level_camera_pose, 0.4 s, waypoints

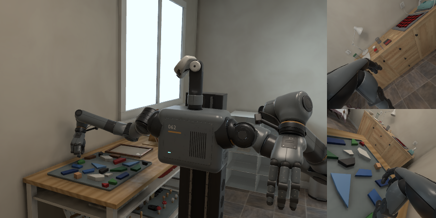R -474 530 1557, 0 100 0, -8 0 -100, 29, tips 17 15 108, 27 78 109, 6 44 75, -13 40 67. L 283 287 627, 0 100 0, 44 0 90, 96, tips 17 13 122, 29 -106 123, 6 -107 125, -18 -107 121. Base. Camera 603, 0 15 99, 100 -3 0
R381633639500600500492500400029t500500500i500500500m500500500r500500500 L571572407500600500544500590096t500500500i500500500m500500500r500500500 B500500500

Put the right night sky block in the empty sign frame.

R377630624500600500550500413029
